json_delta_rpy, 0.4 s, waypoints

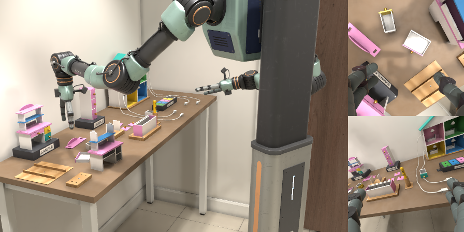R 529 -169 176, 73 64 -26, 57 -77 -28, 126, tips 0 -75 146, 12 74 147, -12 74 147. L 532 490 154, 0 -1 -100, -98 21 0, 90, tips 0 54 146, 12 -53 147, -12 -53 147. Base. Camera -977 1033 682, 78 -54 -31, -57 -82 -1

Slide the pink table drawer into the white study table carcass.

{"right": {"position": {"x": -0.7, "y": 0.1, "z": 0.4}, "rotation": {"roll": 0.0, "pitch": -0.1, "yaw": 0.0}}, "left": {"position": {"x": -34.5, "y": -22.8, "z": -99.0}, "rotation": {"roll": 0.2, "pitch": 0.0, "yaw": -25.2}, "thumb": {"thumb_x": 0.0, "thumb_y": 0.3, "thumb_z": 0.0}, "index": {"index_x": 0.0, "index_y": -0.4, "index_z": 0.0}, "middle": {"middle_x": 0.0, "middle_y": -0.4, "middle_z": 0.0}}, "base": {"forward": 0.1, "left": 0.0, "turn_left": 0.0}}
